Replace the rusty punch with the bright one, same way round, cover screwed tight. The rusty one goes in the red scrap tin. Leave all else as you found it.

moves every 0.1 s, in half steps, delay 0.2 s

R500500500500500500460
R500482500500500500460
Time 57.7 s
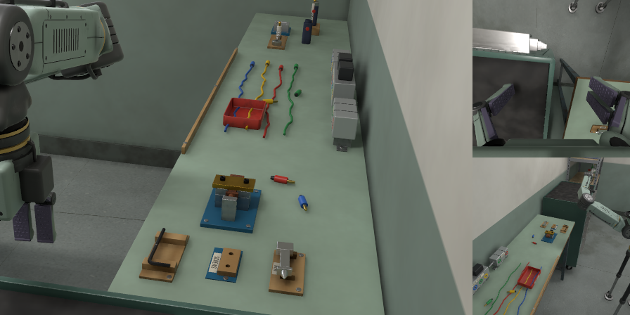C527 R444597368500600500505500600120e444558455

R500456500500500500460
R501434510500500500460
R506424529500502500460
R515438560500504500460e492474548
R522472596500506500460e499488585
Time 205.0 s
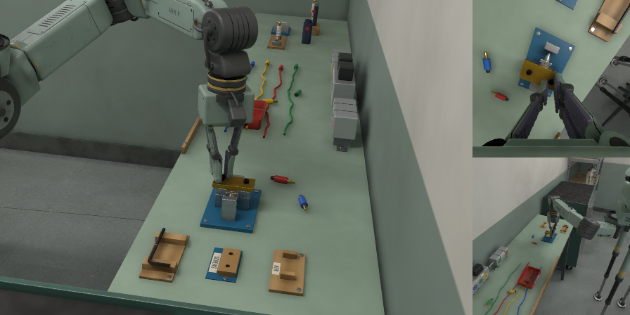C527 R497617473500600500404500474009e439558543

R502500501500520500497
R504500501500564500500e509522504
R506500500500600500500
R506500500500614500500e518542505
R506500498500614500500
R505500496500614500500e519538501
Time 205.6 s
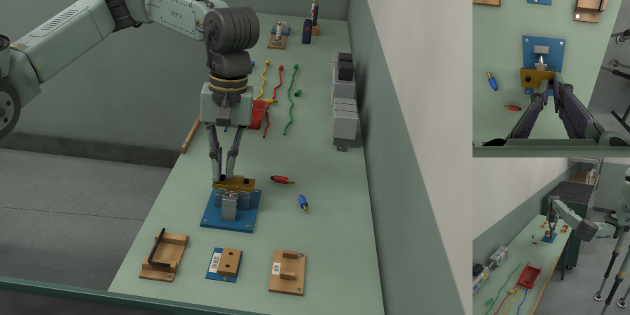C527 R497617473500600500404500527008e442565544

R505500496500616500500
R505500495499616498500e514528498
R503500495499616498500e503500497
R502500493499616498500e503500497
R500500494500616500500e503498497
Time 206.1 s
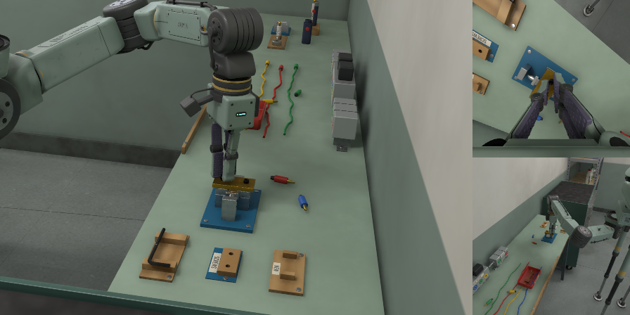C527 R498617472500600500490500599008e446572544

R498500494500616500500e501496498
R498500494500616500500e506508498
R496500495500616500500e500498500
R495500497499616498500e498498501
R495500497499616498500e494492502
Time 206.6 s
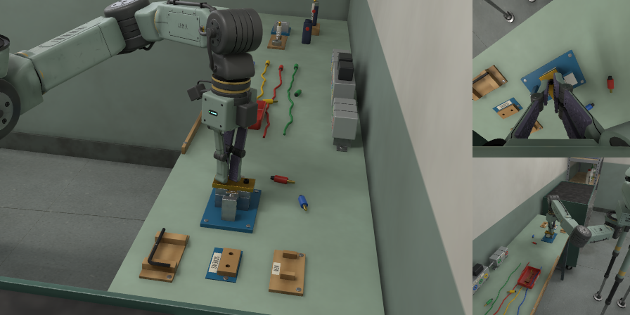C527 R498617471500600500577500564008e447573543

R496500499498614501500e496496501
R494500500500616500500e495498504
R494500502500618500500e495498504
R494500502500618500500e501514504
R495500504500616500500e497500503
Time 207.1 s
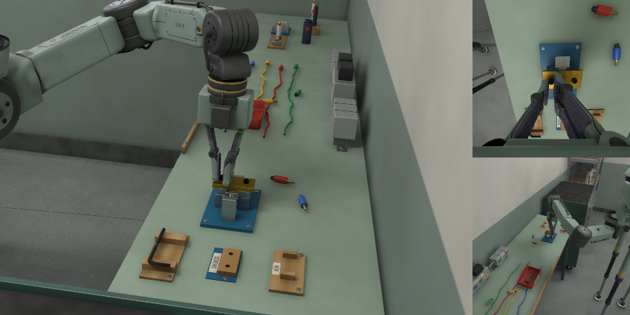C527 R496617471500600500587500451008e446572544

R497500505500616500500e495498504
R497500505500616500500e493496504
R500500506500616500500e495500504
R499500504500600500500
R499500502500556500500e502512501
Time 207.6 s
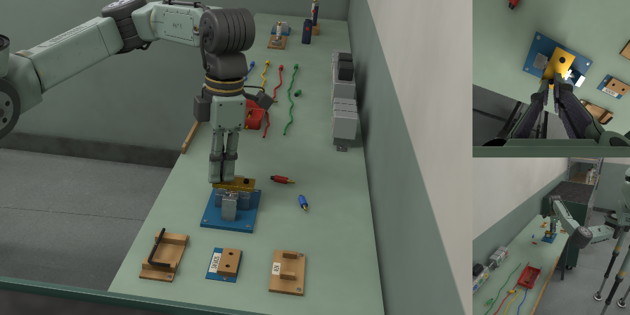C527 R495617472500600500509500400008e445572545

hold
hold
R500500500500500500507
hold
hold
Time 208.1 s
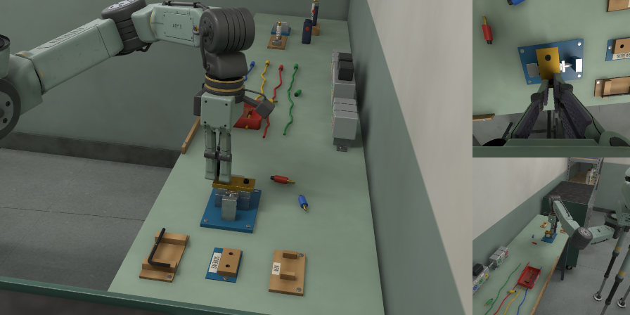C527 R496617472500600500474500404008e445574545

hold
R500502500500496500500
R499500498500460500500
R499500496500414500500e493470496
R500500494500390500500e488456495
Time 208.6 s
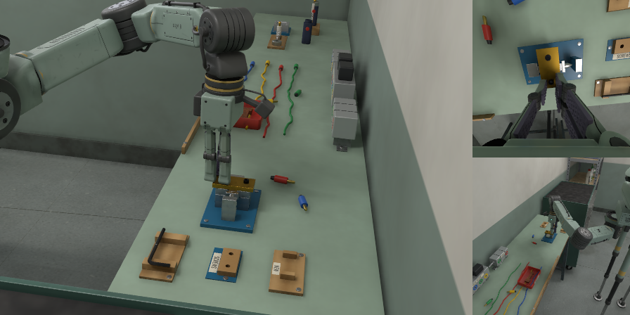C527 R495617472500600500485500401015e445573545

R502500493500384500500
R503498495498384501500e489458491
R505500496498382501500
R505498496500384500500e500488494
R505500496500382500500e507504496
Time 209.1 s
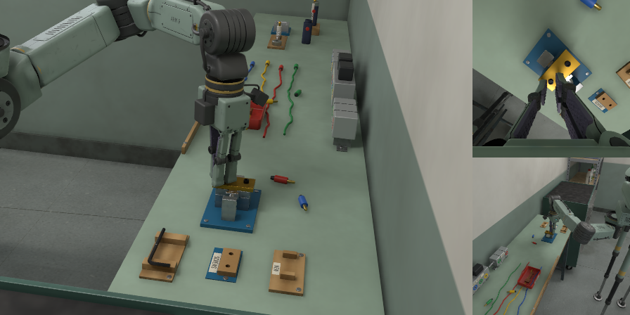C527 R496617471500600500579500439015e442562543

R506500498500384500500e506506498
R506500500500384500500e504502499
R507500502500382500500e504502499
R505500505500384500500
R505500505500382500500e498498501
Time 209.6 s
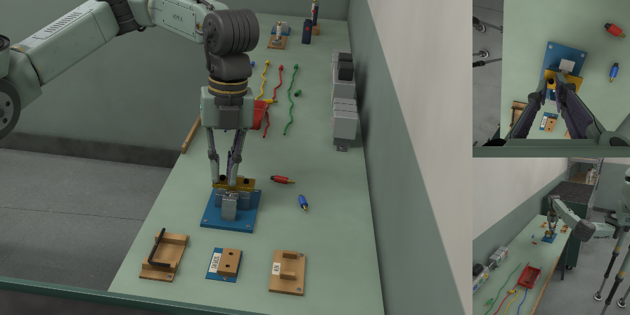C527 R497617470500600500595500532015e443563543

R504500505500382500500
R503500503498386501500e499508504
R502500506500382500500
R500500506500382500500e499510504
R498500507500382500500
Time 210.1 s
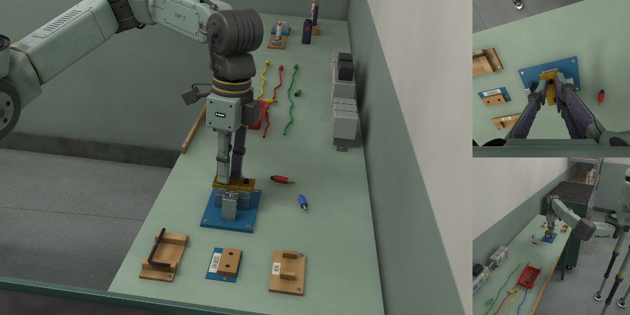C527 R498617472500600500516500599015e443562543

R497500505500384500500e495504505
R497500505500382500500
R495500504500382500500e497504505
R495500504500384500500
R494500502500384500500
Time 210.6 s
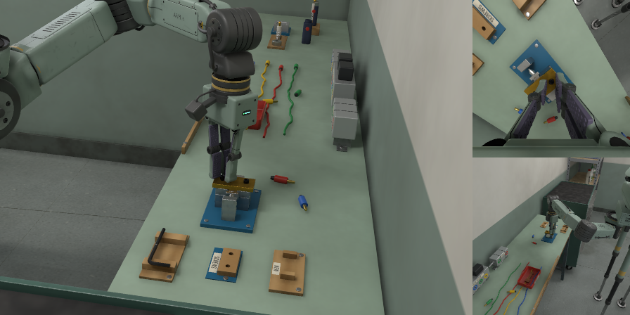C527 R498617473500600500413500550015e441562544

R494500500500388500500e490486501
R496500499500422500500e499508504
R500500500498468501500
R500500500
hold
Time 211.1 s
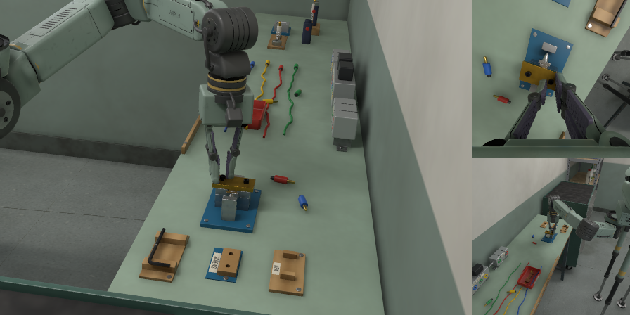C527 R497617473500600500403500475015e440561544

R500500500502502499493
hold
R500500500500500500500
hold
hold
